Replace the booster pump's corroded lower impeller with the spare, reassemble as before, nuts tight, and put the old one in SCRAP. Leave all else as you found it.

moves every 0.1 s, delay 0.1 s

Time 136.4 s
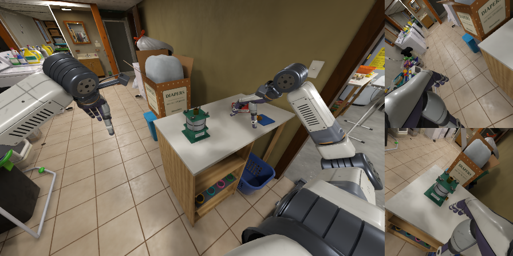C536 R553573369500600500446500584096t515488623i521606624m504606625r487607622l472604602e611579306 L420566349500600500554500416096t515512623i521394624m504394625r487393622l472396602e390549264 E467536

hold
R500498500 L500498500
R500492500e500492500 L500492500e500492500
R500484500e500484500 L500484500e500483500
R500477500e500478501 L500477500e500478500
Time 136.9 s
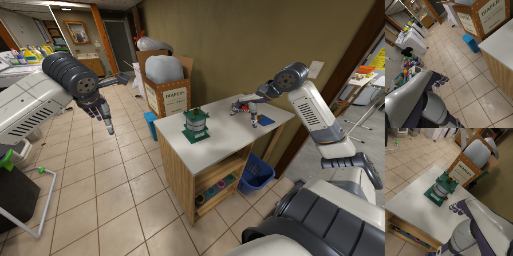C536 R553573369500600500446500584096t515488623i521606624m504606625r487607622l472604602e611580306 L420566349500600500554500416096t515512623i521394624m504394625r487393622l472396602e390550264 E467536

R500474499e500476502 L500474499e501477501
R500477500e500477501 L500476500e501478501
R500479500e500479500 L500479500e500480500
R500479500e500479500 L500480500e500479500
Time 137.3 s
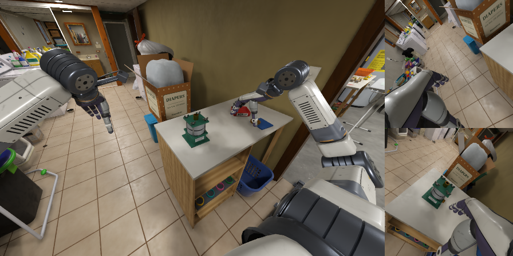C536 R553572369500600500446500584096t515488623i521606624m504606625r487607622l472604602e611579307 L420564349500600500554500416096t515512623i521394624m504394625r487393622l472396602e390549265 E467536

R500480500e500480500 L500480500e500479500
R500482500e500482499 L500482500e500481500
R500481500e500480499 L500480500e500480500
R500482500e500481499 L500482500e499480500
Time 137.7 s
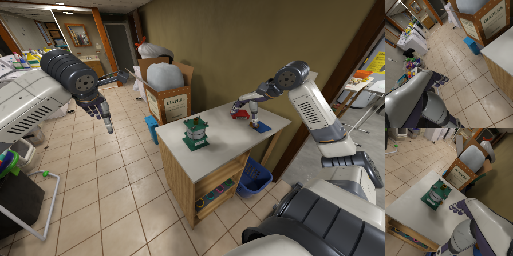C536 R553572369500600500446500584096t515488623i521606624m504606625r487607622l472604602e611579307 L420564349500600500554500416096t515512623i521394624m504394625r487393622l472396602e390549265 E467536

R500488500e500486498 L500488500e499485499
R500495500
L500499500
hold
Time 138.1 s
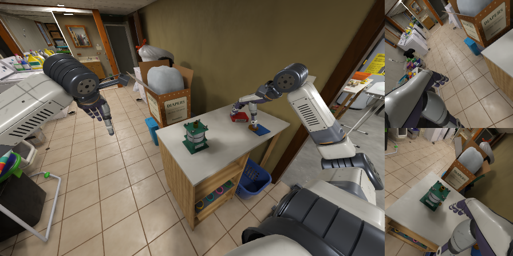C536 R553573369500600500446500584096t515488623i521606624m504606625r487607622l472604602e611579306 L420566349500600500555500416096t515512623i521394624m504394625r487393622l472396602e390549265 E467536

hold
hold
L500499500
R500500500 B500497503
B500493507
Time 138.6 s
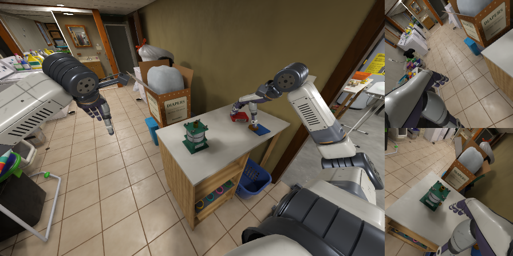C536 R553573369500600500446500584096t515488623i521606624m504606625r487607622l472604602e611579306 L420566349500600500554500416096t515512623i521394624m504394625r487393622l472396602e390549264 E467536

B500488512
B500483516
B500478520
B499473525
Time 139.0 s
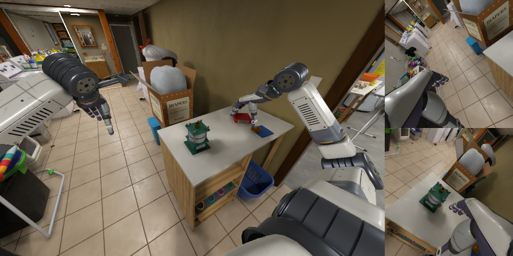C536 R553573369500600500446500584096t515488623i521606624m504606625r487607622l472604602e611579306 L420566349500600500554500416096t515512623i521394624m504394625r487393622l472396602e390549265 E467536

B498469529
B498465532
B497460536
B495456540
